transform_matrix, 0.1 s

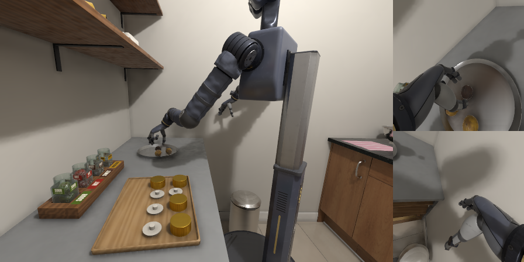R 442 -360 221, 0 0 -100, 100 0 0, 96, tips 15 -12 123, 21 106 124, 4 106 125, -13 107 122, -28 104 102. L 625 172 66, 0 0 -100, -83 -56 0, 53, tips 15 -12 125, 24 -80 125, 6 -81 125, -10 -40 66, -21 -39 59. Base. Camera -249 866 395, 61 -76 -22, -78 -63 2
right matrix: -0.002 1.000 0.001 0.442 1.000 0.002 0.004 -0.360 0.004 0.001 -1.000 0.221; gripper: 0.096; thumb: 0.015 -0.012 0.123; index: 0.021 0.106 0.124; middle: 0.004 0.106 0.125; ring: -0.013 0.107 0.122; little: -0.028 0.104 0.102
left matrix: 0.556 -0.831 0.002 0.625 -0.831 -0.556 0.001 0.172 0.000 -0.002 -1.000 0.066; gripper: 0.053; thumb: 0.015 -0.012 0.125; index: 0.024 -0.080 0.125; middle: 0.006 -0.081 0.125; ring: -0.010 -0.040 0.066; little: -0.021 -0.039 0.059
base: 0.000 0.000 0.000

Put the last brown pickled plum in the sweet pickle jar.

right matrix: -0.001 1.000 0.000 0.442 1.000 0.001 0.004 -0.360 0.004 0.000 -1.000 0.221
left matrix: 0.557 -0.831 0.002 0.625 -0.831 -0.557 0.001 0.173 0.001 -0.002 -1.000 0.061; index: 0.024 -0.081 0.125; middle: 0.006 -0.080 0.125; little: -0.021 -0.040 0.059
